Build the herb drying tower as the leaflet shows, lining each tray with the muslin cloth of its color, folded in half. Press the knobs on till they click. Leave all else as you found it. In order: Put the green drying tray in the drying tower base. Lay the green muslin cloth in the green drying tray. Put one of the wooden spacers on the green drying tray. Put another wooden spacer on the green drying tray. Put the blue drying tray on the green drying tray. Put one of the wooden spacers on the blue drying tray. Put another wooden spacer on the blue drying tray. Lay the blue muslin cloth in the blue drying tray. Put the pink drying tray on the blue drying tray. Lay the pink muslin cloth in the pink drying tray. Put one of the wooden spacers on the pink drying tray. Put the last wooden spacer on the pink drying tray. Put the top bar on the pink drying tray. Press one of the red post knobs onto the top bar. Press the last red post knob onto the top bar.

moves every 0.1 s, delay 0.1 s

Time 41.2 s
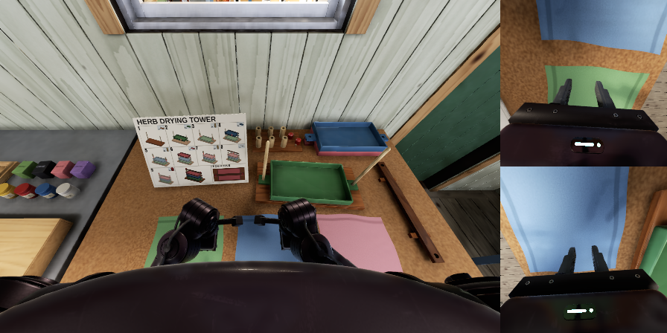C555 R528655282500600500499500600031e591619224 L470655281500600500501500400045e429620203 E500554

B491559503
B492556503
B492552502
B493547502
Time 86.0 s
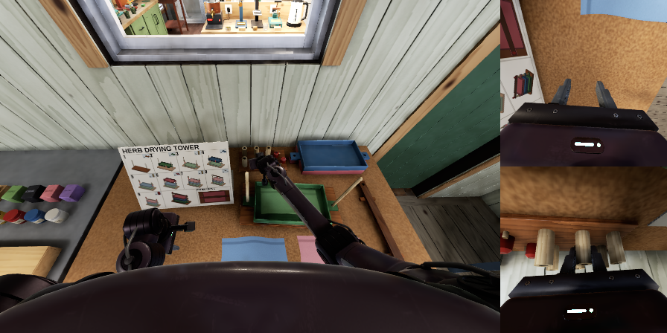C555 R508678383483572567403500476026e557621266 L437658280500600506501506400048e447612188 E500554

R501486499e501485502 L500486499e498488503
R500478499e500480501 L501479499e499483502
R499474499e500480500 L501474499e499482503
R500476499e500480501 L500477498e499482503
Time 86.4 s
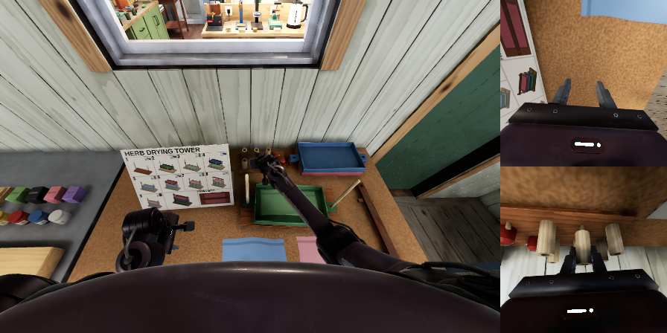C555 R508677383483572567403500476026e558621266 L437658280500600506501506400048e447612188 E500554

R500479499e500480501 L500481498e499482502
R501481499e499480501 L501482499e499483502
R501480499e499480501 L501480499e499483503
R500481499e499480501 L500481499e500482503
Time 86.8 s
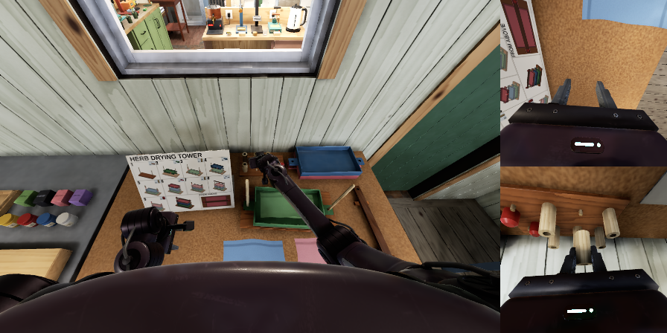C555 R508676383483572567403500476026e558621266 L437657280500600506501506400048e447612188 E500554

R500480499e499480501 L500481499e500482502
R500481499e499480501 L501482499e500482502
R500487499e498480502 L501487499e501482502
Re498488502 Le501490502
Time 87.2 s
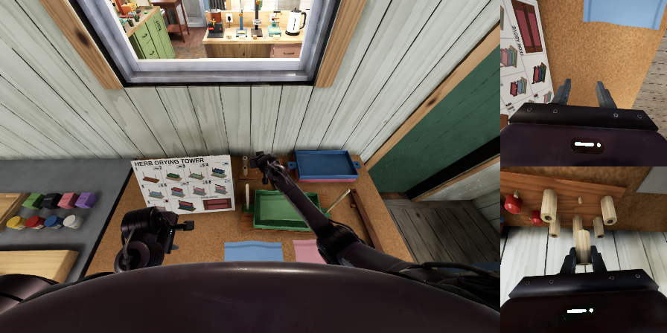C555 R508676383483572567403500476026e558621266 L437657280500600506501506400048e447612188 E500554

R501498499
L500499499
hold
hold
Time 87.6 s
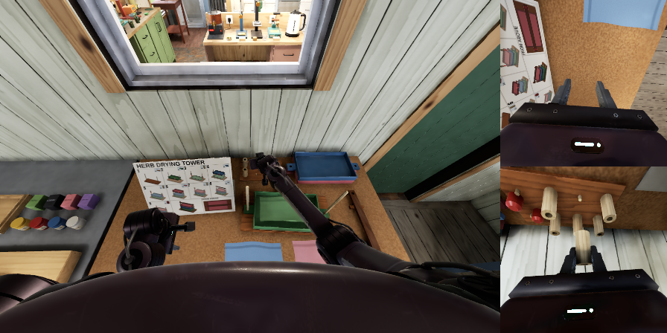C555 R508678383483572567403500476026e558621267 L437658280500600506501506400048e447612187 E500554

R503496496
R506492493500501500500
R510486489500502500500
R514481486500503500500
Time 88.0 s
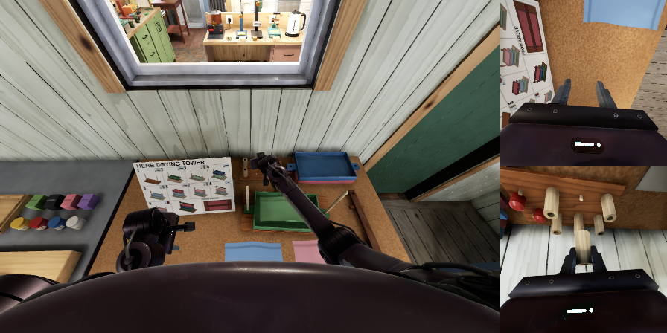C555 R509676382484572567403500476026e559621265 L437658280500600506501506400048e447612187 E500554

R518477483500503500500
R521474480500504500500
R522472479500504500500
R522472479500504500500
